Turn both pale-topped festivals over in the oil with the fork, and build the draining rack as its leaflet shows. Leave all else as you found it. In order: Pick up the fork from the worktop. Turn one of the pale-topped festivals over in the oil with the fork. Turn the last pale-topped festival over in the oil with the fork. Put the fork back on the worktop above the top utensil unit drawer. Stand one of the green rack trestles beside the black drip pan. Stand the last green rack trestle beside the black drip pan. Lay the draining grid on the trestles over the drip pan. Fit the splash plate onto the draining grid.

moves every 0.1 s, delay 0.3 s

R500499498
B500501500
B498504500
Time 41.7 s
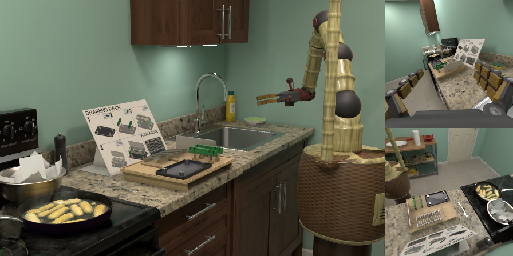C511 R593581828417506445446514583132e654488810

B497509499
B495513499
B494518499
B492522499
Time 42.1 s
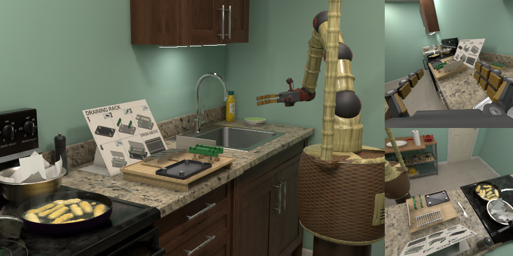C511 R592582827416506445446514583132e654488808

B491527498
R500498499 B489531498
B487535497
B486538497
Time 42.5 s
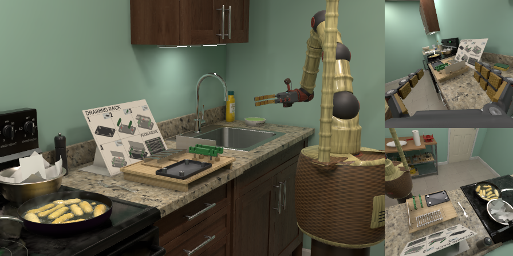C511 R587582819416506446447514584132e649488800

B485542497
B484545497
B483549497
B482552496
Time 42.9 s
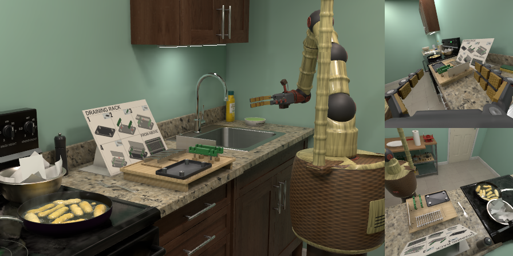C511 R580581805416506446447514584132e641488786

B481554496
B480556496
B479559496
B478561496
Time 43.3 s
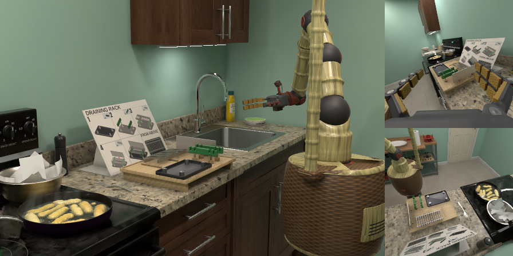C511 R568581787415506447448514585132e629488767

B478562496
B477563495
B477565495
B477565496
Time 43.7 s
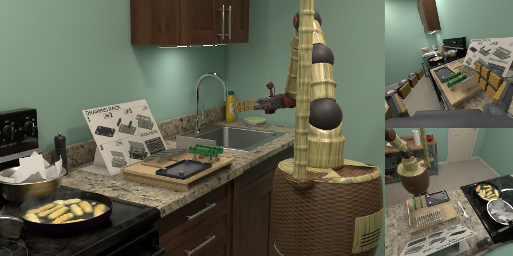C511 R555581765415506448449514585132e615488745

B477565496
B477565495
B477565495
B477564496
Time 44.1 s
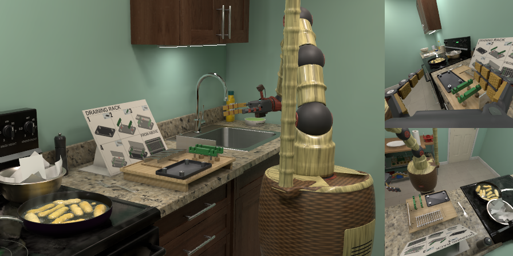C511 R540581742414506449451514586132e600489721

B478563496
B479562495
B479560495
B479558496
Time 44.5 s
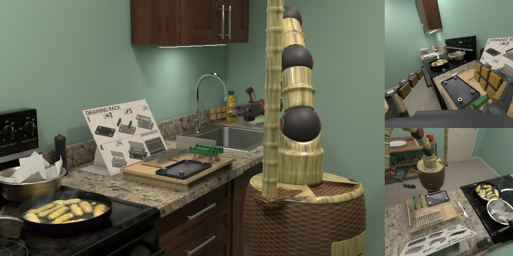C511 R525581720413506451452514586132e585489698

B480556497
B481553496
B482550496
B483547497
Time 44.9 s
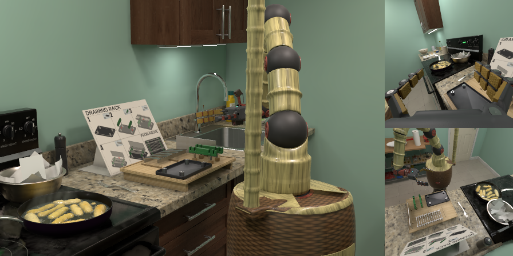C511 R511581699413506452453514587132e571489677

B484544497
B486541497
B487538497
B488533498
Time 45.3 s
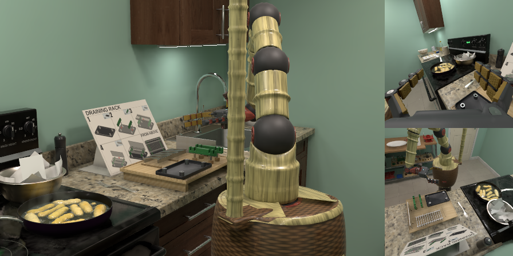C511 R499581683412506453454514588132e559489659

B489529498
B491525498
B493521498
B495516499
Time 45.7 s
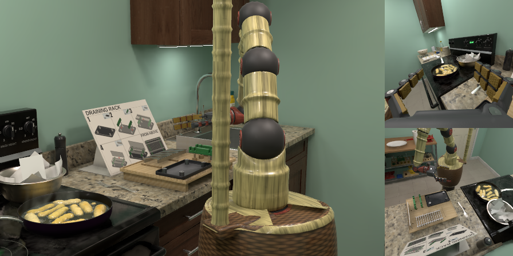C511 R491581671412506453454514588132e551489647

B496511500
B497507500
hold
hold
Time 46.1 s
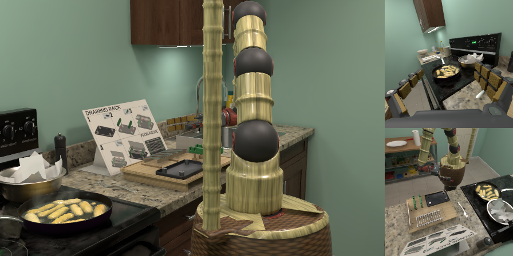C511 R486582665412506454455514588132e546489641

hold
hold
hold
hold
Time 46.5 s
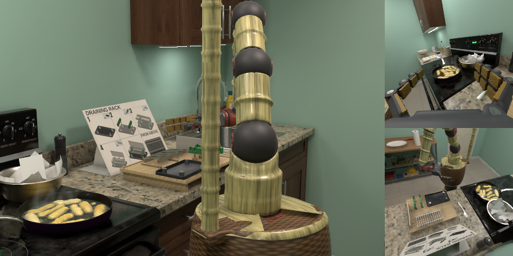C511 R486582664412506454455514588132e546489640

R495500498507496498460
R490503499515491496460
R484505501522486494460
R481508503525484493500
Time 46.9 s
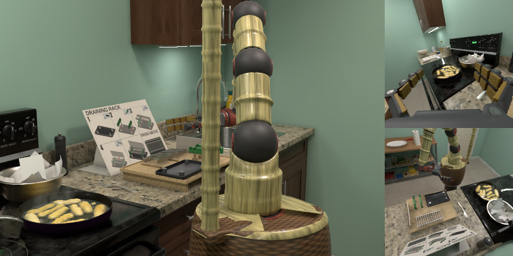C511 R486582664413509452453511588132e545488640

R479509505527483493500
R479510506527482494460
R479510507527481495460
R478510508527481495460
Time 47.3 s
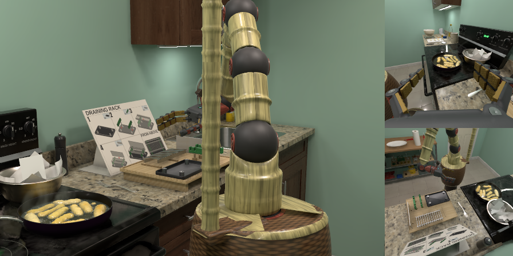C511 R479586666427534441434488575124e537485636

R478510508527480496460
R478510508526479497460
R478511508525478497460
R477510509525478498460
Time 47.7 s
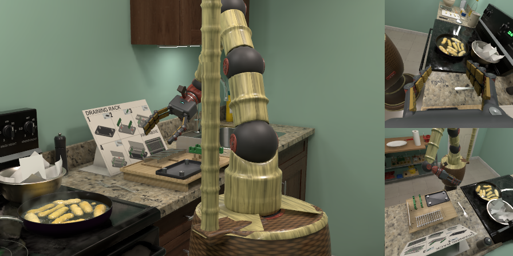C511 R469591670448562441415470544088e527482631

R477510509524477498462
R477510509524476499500
R476511509523476499500
R476511510522475499500
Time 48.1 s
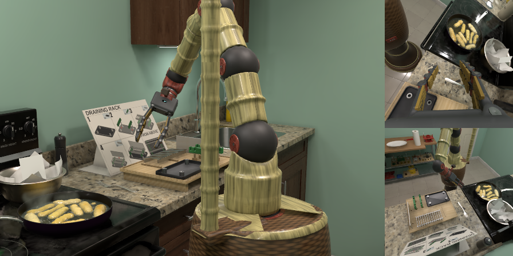C511 R460596674469582453406465502052e518481627

R476511510521474499500
R476512510521474499500
R475511510521474499500
R476513510519473499500
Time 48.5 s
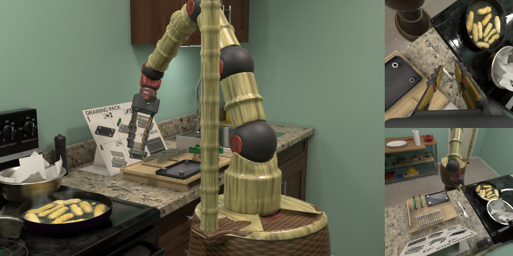C511 R449602679485595472414473457032e510482622

R477520510518474499500
R480530509516477499500
R488537506510485499500
R496539502505493500500
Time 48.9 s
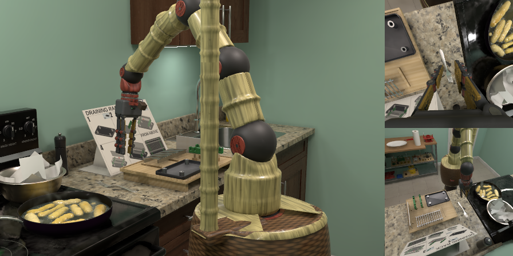C511 R438608684493600495437492423032e502483619

R502534501
R504525499
R504513499
R503505498
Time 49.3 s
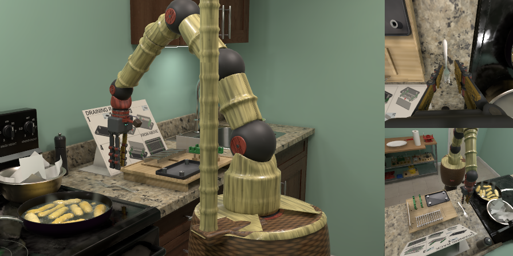C511 R434624686494600504449500414032e495489622

R502500499
hold
hold
R502499500
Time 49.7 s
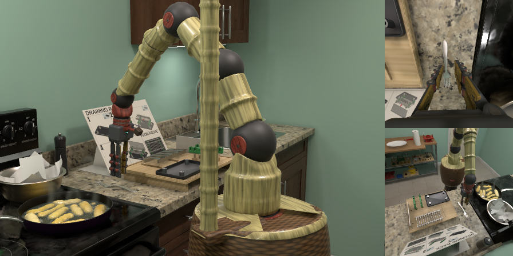C511 R434628685494600504449500414032e494491623

hold
R503498500
hold
hold
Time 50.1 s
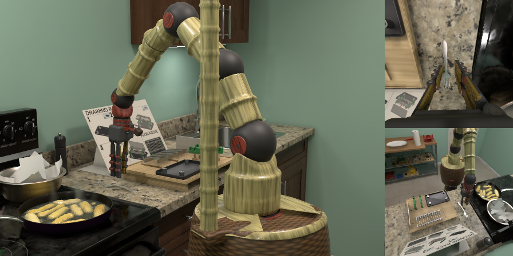C511 R435628685494600504449500414032e494491624

R502498499
hold
hold
R504503500
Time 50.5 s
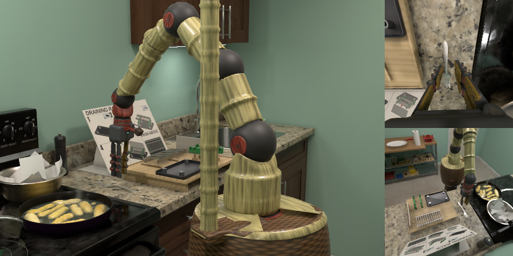C511 R435628685494600504449500414032e494491623

R507509501
R510513501
R509513501
R508513500
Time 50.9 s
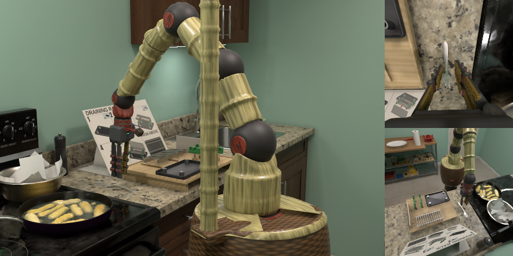C511 R436630685494600504449500414032e494491624

R506513499500499500500
R504512499
R503511500
R502507500
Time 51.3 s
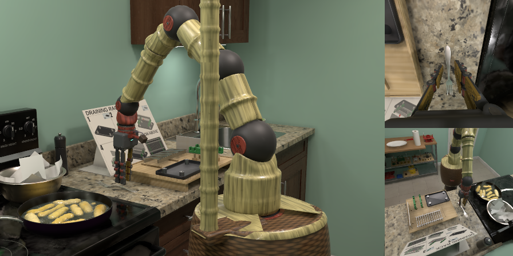C511 R439636686494600503449500414032e494494627

hold
R501499500
hold
hold
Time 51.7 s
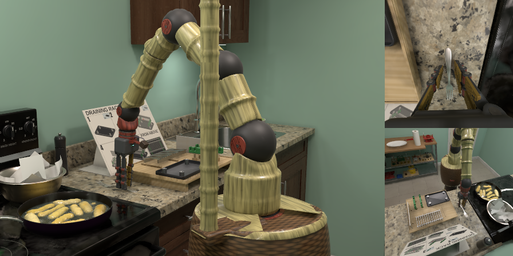C511 R439640686494600503449500414032e493495628

hold
hold
hold
R501498499
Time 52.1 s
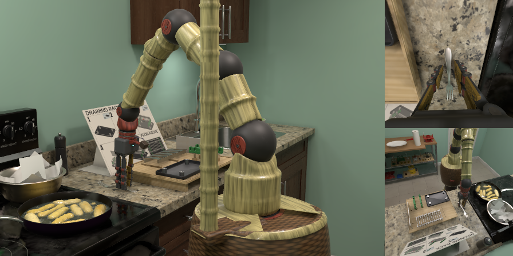C511 R439640686494600503449500414032e493495628

hold
hold
hold
hold
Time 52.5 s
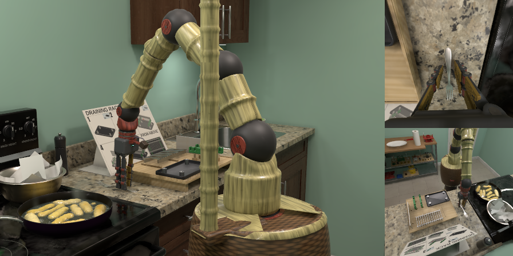C511 R439640686494600503449500414032e493495628

R501500499
R501502499
R501503500
R501503500
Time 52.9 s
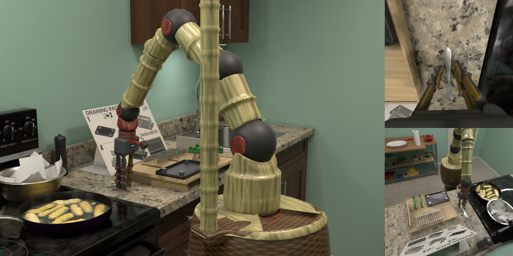C511 R439640686494600503449500414032e493495628

R501502500
R501502499
R502498499
hold
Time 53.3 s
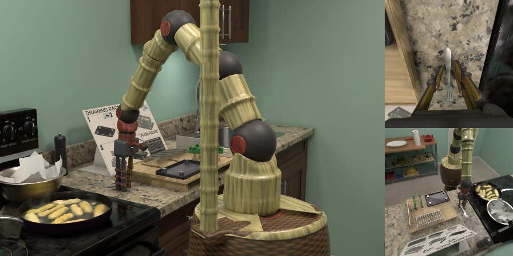C511 R439642686494600503449500414032e492496629

hold
R501498500
hold
hold
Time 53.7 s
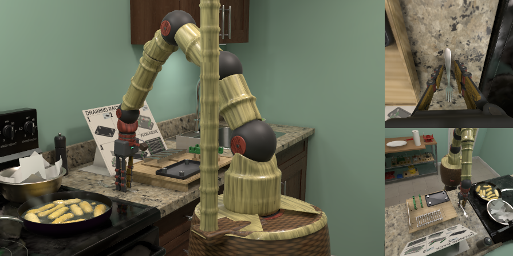C511 R439642686494600503449500414032e492496629

R501498500500500500468
hold
hold
R502499499
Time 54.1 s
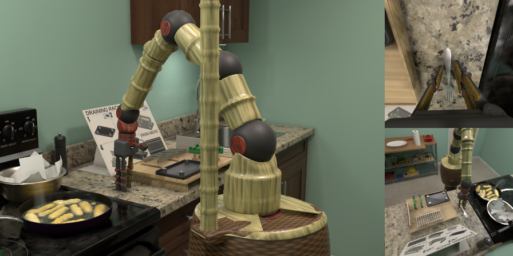C511 R439642686494600503449500414032e492496629

hold
hold
hold
hold
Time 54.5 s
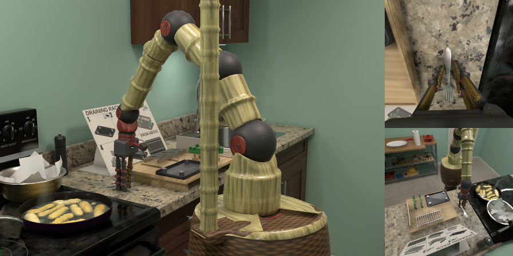C511 R439642686494600503449500414020e492496629

hold
hold
R501493500
R501480500
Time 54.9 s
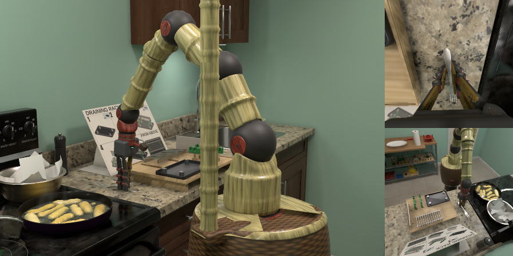C511 R439642686494600503449500414013e492496629

R501465498500501500500
R499454494500502500500
R495451486500504499500
R489455475498507497500
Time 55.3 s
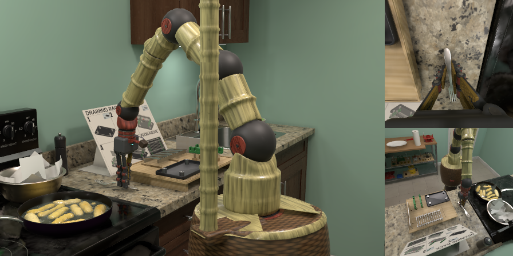C511 R439635686494600503449500414013e494493626

R483464465497510495500
R479471459496512494500
R478475456494513493500
R479478455493514492500
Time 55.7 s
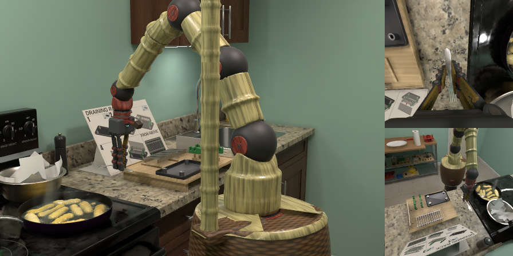C511 R434617676498600503441501419013e497485616

R479480454492514492500
R478482452490514492500
R478483452489514491500
R477485452487514491500
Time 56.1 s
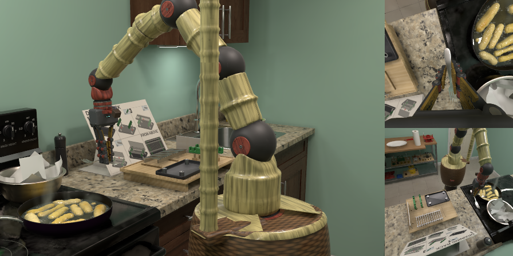C511 R425608658509599495427503432013e491484609

R477487451486515491500
R477489450485515491500
R477490450484515491500
R477493449482515491500
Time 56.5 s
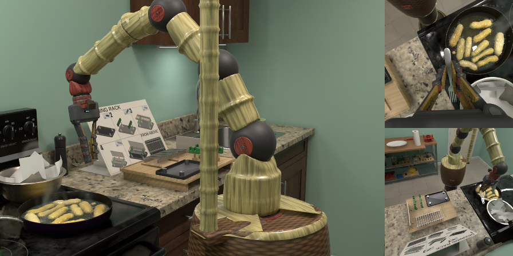C511 R414602638518595476415503448013e483488607

R477497451481514492500
R479502454482513493500
R483508463485511494500
R491514478490507497500
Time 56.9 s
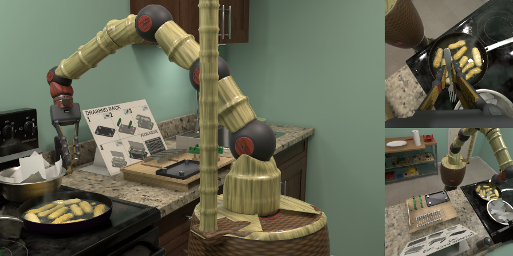C511 R404599618523584451406505466013e473496607

R497515490495504499500
R500510496498502500500
hold
R502500499
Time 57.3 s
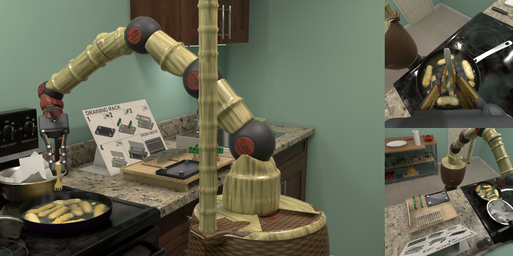C511 R398604608521574437403506475013e467502609

hold
hold
hold
R507500501494503499500
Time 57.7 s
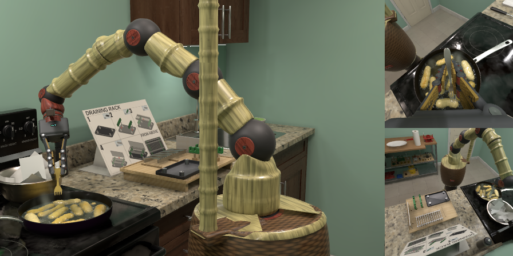C511 R399605607521574436403506475013e467503609

R512502503488506498500
R513505506486507498500
R509506507489505499500
R505508506493502499500
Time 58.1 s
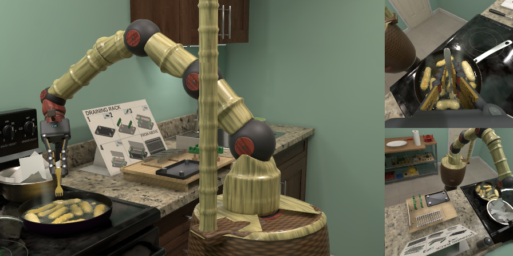C511 R400606608519569430402506479013e467505612

R502510505496501499500
R500509506
R500507506
R500505505502500501500
